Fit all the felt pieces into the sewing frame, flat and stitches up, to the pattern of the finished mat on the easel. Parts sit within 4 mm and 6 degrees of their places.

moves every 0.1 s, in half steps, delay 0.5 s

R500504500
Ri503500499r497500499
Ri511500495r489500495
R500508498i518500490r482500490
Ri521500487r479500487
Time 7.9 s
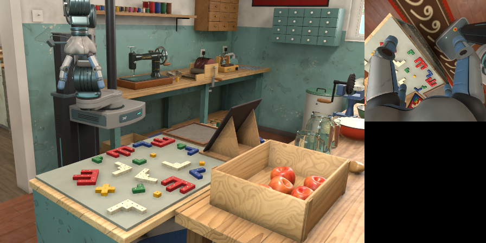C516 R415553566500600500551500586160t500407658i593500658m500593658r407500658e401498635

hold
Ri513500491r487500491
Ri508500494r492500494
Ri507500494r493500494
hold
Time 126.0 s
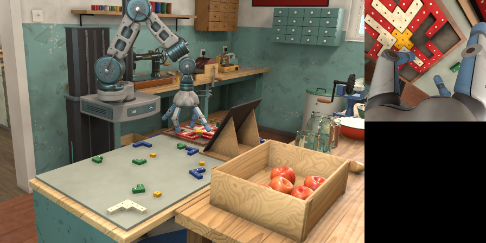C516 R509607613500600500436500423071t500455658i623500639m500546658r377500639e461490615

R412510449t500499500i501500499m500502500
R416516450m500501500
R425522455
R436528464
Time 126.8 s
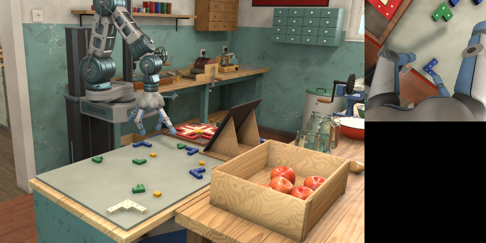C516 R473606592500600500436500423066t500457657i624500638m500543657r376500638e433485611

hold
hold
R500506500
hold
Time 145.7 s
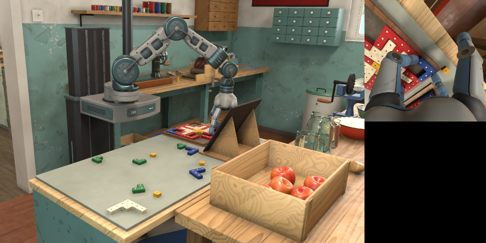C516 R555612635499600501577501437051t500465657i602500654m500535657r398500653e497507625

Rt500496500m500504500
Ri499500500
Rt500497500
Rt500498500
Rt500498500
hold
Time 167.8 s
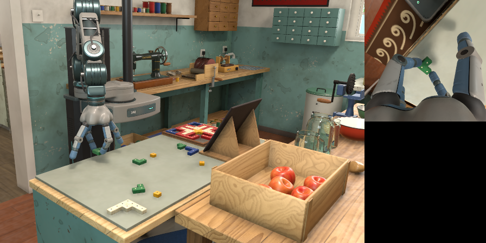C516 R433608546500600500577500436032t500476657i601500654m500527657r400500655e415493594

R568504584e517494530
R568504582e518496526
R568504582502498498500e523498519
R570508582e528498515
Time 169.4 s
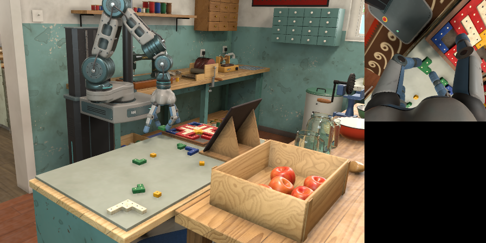C516 R488606612500600500577500437032t500476657i599500655m500527657r401500656e441487615

hold
R500506500
hold
hold
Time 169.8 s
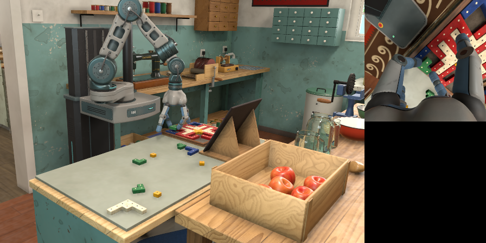C516 R499609625500600500577500437032t500476657i599500655m500527657r401500656e453490619

hold
hold
R500508500
R500510498
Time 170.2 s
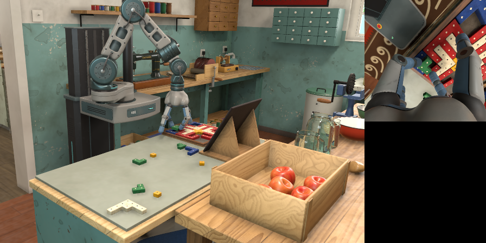C516 R501610627500600500577500437032t500476657i599500655m500527657r401500656e454491620

R500514498
R500516500
R500516500
R500512500
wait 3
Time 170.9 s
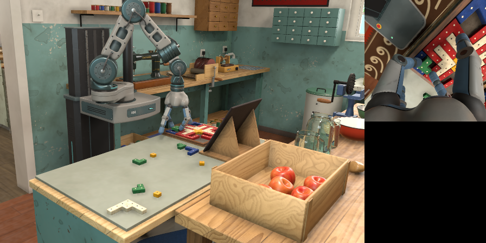C516 R501611627500600500577500437032t500476657i599500655m500527657r401500656e455491620

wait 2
Rt500502499m500495498
Rt500500499m500499500
Rt500498500m500502500
Rt500496500m500504500
Rm500504500
Rt500496500i503500498m500502500r497500498
Ri514500492r487500492
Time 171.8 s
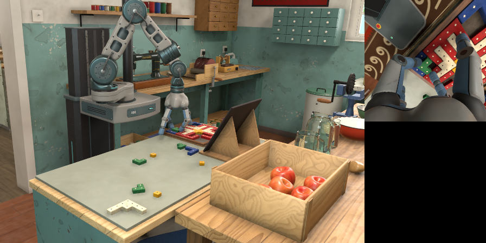C516 R501612627500600500578500437032t500476657i599500655m500527657r401500656e456491620

Ri515500491r486500491
Ri514500491r486500491
Ri511500492r486500490
Ri511500491r489500491
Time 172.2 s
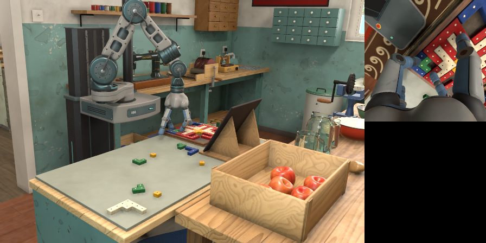C516 R501612627500600500578500437039t500472657i599500655m500530657r401500656e456491620

Rt500499500
Rr496500496
hold
Ri501500499
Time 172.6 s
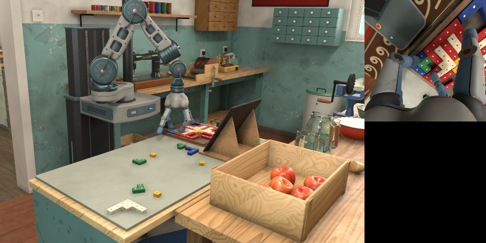C516 R501612627500600500578500437042t500469657i613500648m500531657r388500648e456491620

Ri501500499
hold
hold
R500496500
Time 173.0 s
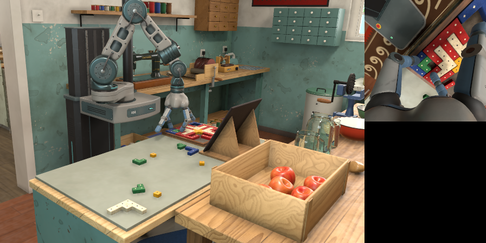C516 R501612627500600500578500437043t500469657i623500639m500531657r377500639e456491620

R499486496t500498500m500502500
R489482473
R478482445500498500500
R468482419
R463486404500498500500
R460492397500496502500
R460498397
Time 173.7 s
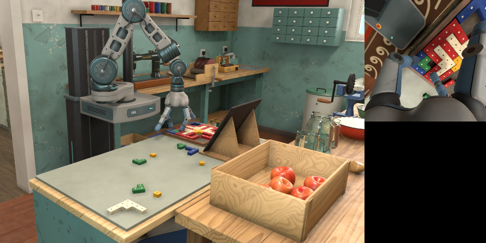C516 R501610626500600500578500437044t500468657i624500638m500531657r376500638e454491620

R462502397498496500500
R460504397498496500500
R460506397
R461506395500498502500
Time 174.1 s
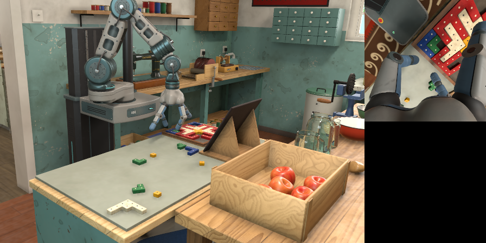C516 R495606611501600500578500438047t500467657i624500638m500533657r376500638e445488615

R461508395498496500500e482518464
R460510397498496500500e485516463
R460512399e492516458
R464518400500498502500e497522453
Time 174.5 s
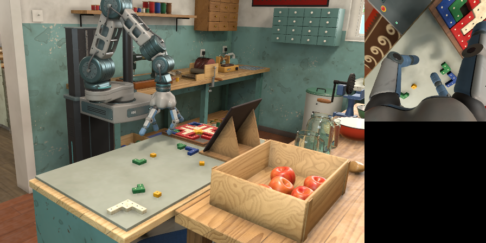C516 R486604590501600500581500441047t500467657i624500638m500533657r376500638e439488609

R466522408498496500500
R468526421
R480524443
R489520463
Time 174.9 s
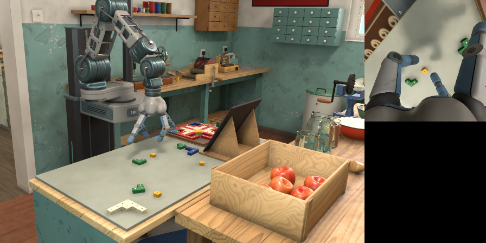C516 R477605568501600500582500443047t500467657i624500638m500533657r376500638e436491601

R495512483
R497508495
hold
hold
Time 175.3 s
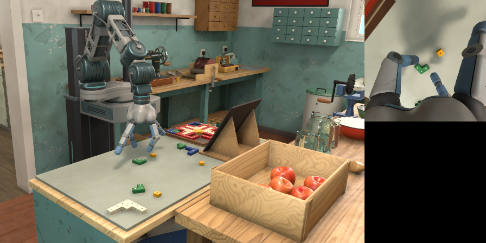C516 R470608549501600500583500445047t500467657i624500638m500533657r376500638e435496591

hold
R500514498502510502500
R501522496502520502500
R503532496500518502500
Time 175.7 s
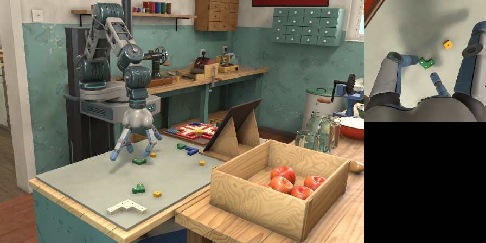C516 R468610544501600500583499445047t500467657i624500638m500533657r376500638e436498587

R500534500
R500528500
R500518500
R500510500
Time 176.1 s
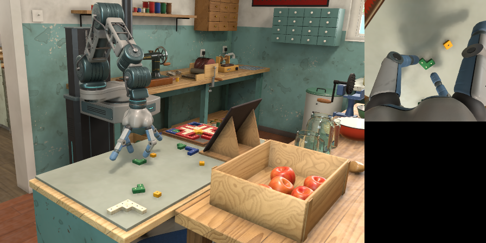C516 R468610544500600500582500443047t500467657i624500638m500533657r376500638e436498587

hold
hold
Rt500504500m500495500
hold
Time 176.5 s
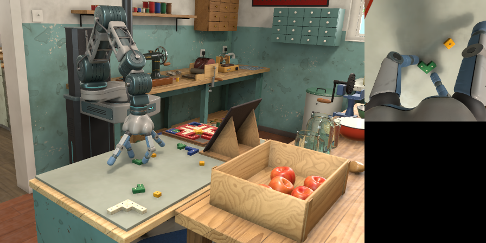C516 R468615544499600500577501436047t500467657i624500638m500533657r376500638e438500585

Rt500504500
Rt500504500m500495500
Rt500504500m500495500
Rt500504500
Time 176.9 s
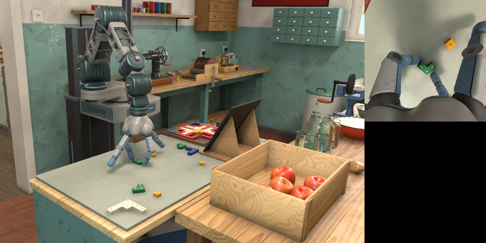C516 R468616544499600500577500436047t500467657i624500638m500533657r376500638e439500585

Rt500501500m500500501
Rt500502499m500496498
Rt500505498i496500503m500491496r504500503
Ri493500506m500490496r507500506
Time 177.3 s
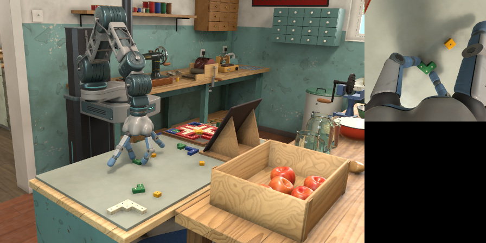C516 R468616544499600500577500436036t500472657i624500638m500527657r376500638e439500585

Rt500506498
R500498500t500504498i493500505m500493497r507500505
R500488500i493500505r507500505
R500472500i493500505r507500505
R500466500i493500505r507500505
R500476500i493500505r507500505
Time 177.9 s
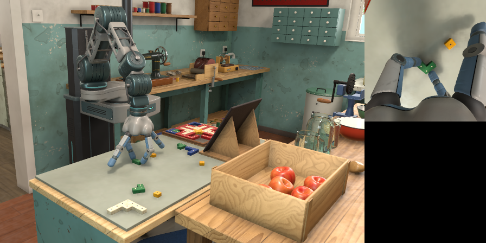C516 R468616544499600500577500436032t500474657i621500641m500524657r379500641e439500585

hold
hold
Ri499500500r500500499
hold
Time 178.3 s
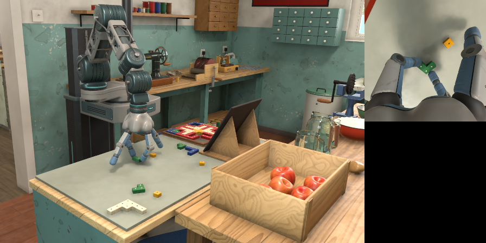C516 R468612544499600500577500436031t500474657i613500647m500524657r387500647e437499586

R510502510
R525492527500500498500r501500501
R544486547
R561484564
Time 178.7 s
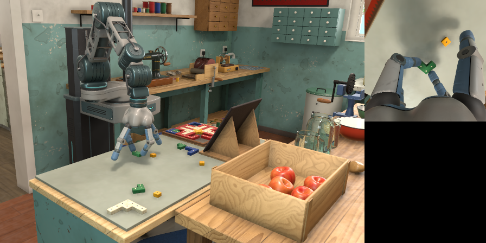C516 R468609544499600500577500436031t500474657i606500652m500524657r394500652e436497588

R572490574
R575496579e531492532
R573502579e531498528
R573504579
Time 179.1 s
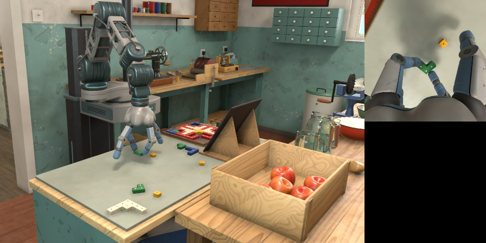C516 R471607546500600500577500436031t500474657i606500651m500524657r393500651e437496589

R575506579502498500500
R575508579
R573510579
R573510579
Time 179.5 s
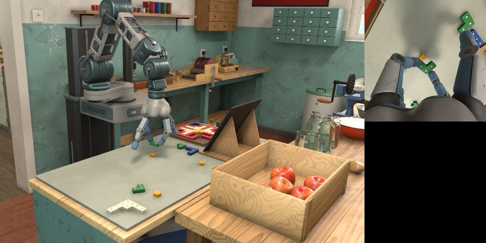C516 R485604560500600500577500436031t500474657i606500651m500524657r395500652e442493596

R575512577
R575516577
R570522574e552520524
R559526566
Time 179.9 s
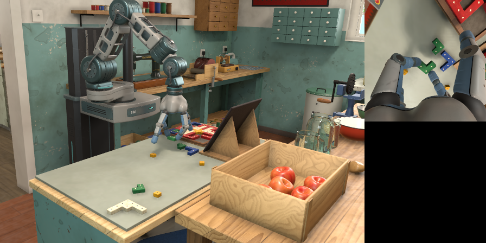C516 R500604577500600500577500437031t500474657i606500651m500524657r395500652e451493601

R546526549
R534524535
R519518520
hold
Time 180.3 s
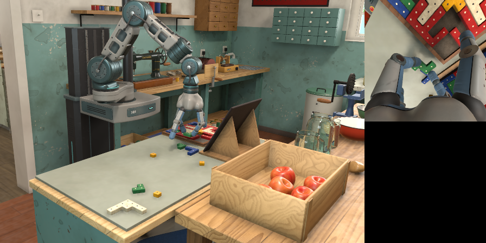C516 R516605593499600500577501437031t500474657i606500651m500524657r395500652e463494606

R502506500
hold
hold
hold
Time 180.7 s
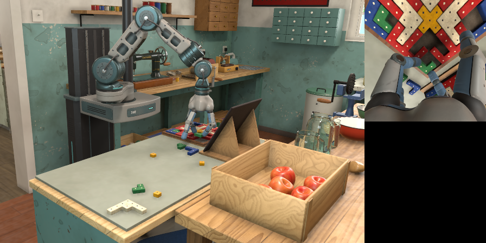C516 R526609604499600500577501437031t500474657i606500651m500524657r395500652e472498610

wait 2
R498508500
R498510500
R498514500
R500518500
R500516500
R500512500
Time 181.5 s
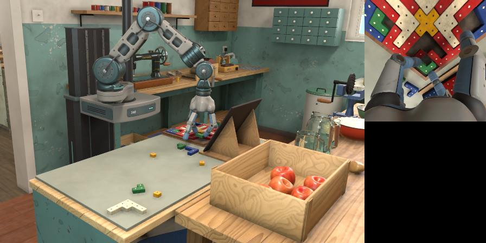C516 R527610605500600500577500437031t500474657i606500651m500524657r395500652e473499610

hold
hold
hold
hold
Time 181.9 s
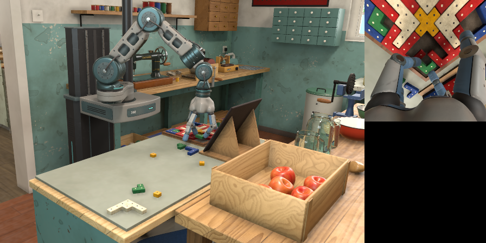C516 R527612605500600500577500437031t500474657i606500651m500524657r395500652e474499610

hold
Rt500502500m500497499
Rt500501500m500501500
Rt500498500m500502500
Rt500496500m500504500
hold
Ri501500499m500503500r499500499
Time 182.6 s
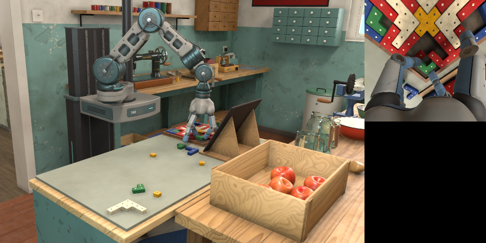C516 R527612605500600500577500437031t500474657i606500651m500524657r395500652e474499610

hold
hold
hold
hold
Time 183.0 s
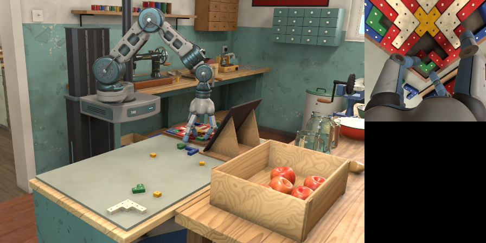C516 R527612605500600500577500437037t500471657i606500651m500527657r395500652e474499610

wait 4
R500496500
R497486495500502500500t500497500i504500498m500503500r496500498
R487482471500504500500t500498500i508500495r490500494
R476484445500508500500i510500493m500503500r486500490
R464486418500512500500t500499500i510500493r488500491
R458488407500514500500i508500494
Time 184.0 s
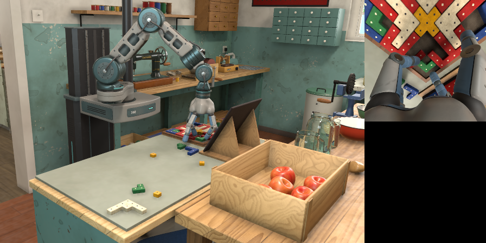C516 R527612605500600500577500437041t500470657i607500650m500529657r394500651e474499610

R456492400500514500500i506500495r495500495
R456496400500514500500i505500496
R456500398500516500500
R454502398500516500500e471514458
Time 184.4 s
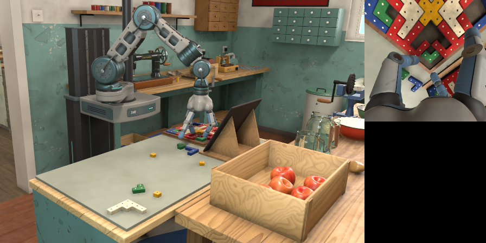C516 R524608597500600500575500434045t500468657i615500645m500532657r383500645e470497608

R456504398498516500500r499500499
R454504400498514500500
R456504400500514500500
R456506398500516500500
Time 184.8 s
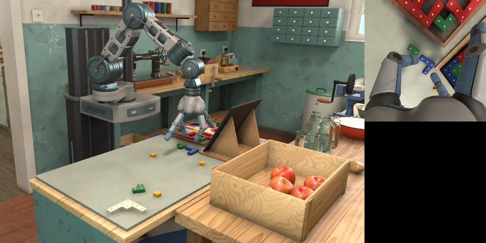C516 R514605577500600501568500426047t500467657i623500639m500533657r377500639e462496600

R456506400498516502500
R456506400498514502500
R456506400498514500500
R454510398500516500500
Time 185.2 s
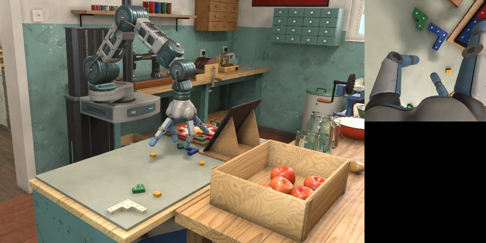C516 R505604556501600501559500419047t500467657i624500638m500533657r376500638e457499592

R456510398500516500500e485540448
R457512401498514500500
R456516400498514500500
R455520402498514500500
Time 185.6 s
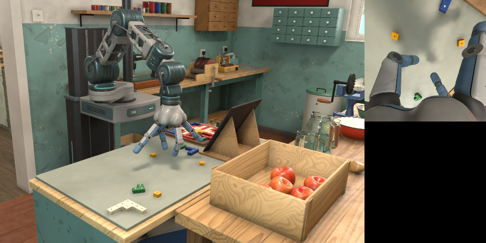C516 R495604535500600501550501414047t500467657i624500638m500533657r376500638e454502582

R462522411498514500500
R467522425498512500500
R476520445498508502500
R485520463498506502500
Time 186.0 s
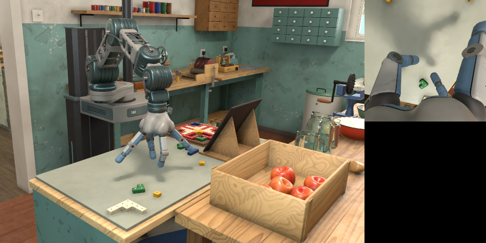C516 R485605513500600501541501409047t500467657i624500638m500533657r376500638e451510571

R493512482
R499508494
hold
hold
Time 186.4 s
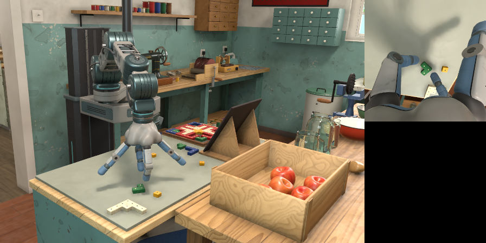C516 R477608496501600501532501405047t500467657i624500638m500533657r376500638e450521560

hold
hold
R500520500500498500500
R500534500
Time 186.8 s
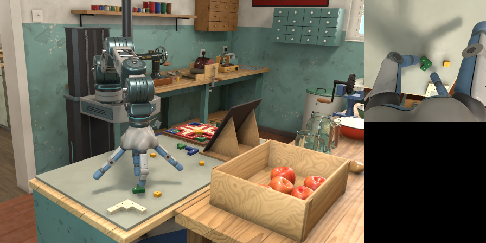C516 R476610493500600501530500405047t500467657i624500638m500533657r376500638e451526557

R500538500500498500500
R500532500
R500520500
hold
hold
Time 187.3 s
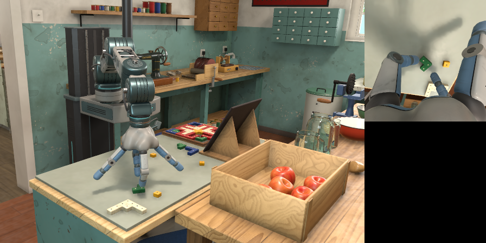C516 R476611493500600500531500405047t500467657i624500638m500533657r376500638e451526557

Rt500504500m500495500
hold
Rt500504500
Rt500504500m500495500
